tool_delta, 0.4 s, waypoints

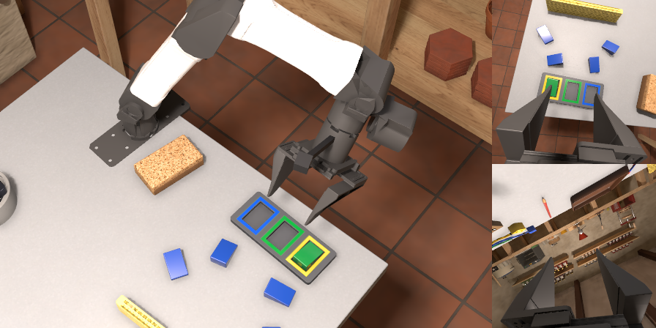R -427 979 154, 83 23 -51, 56 -27 79, 75. L 61 995 564, -39 81 -43, -74 1 67, 75. Camera 1923, -1 84 54, 100 1 0

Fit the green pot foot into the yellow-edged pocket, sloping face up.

done
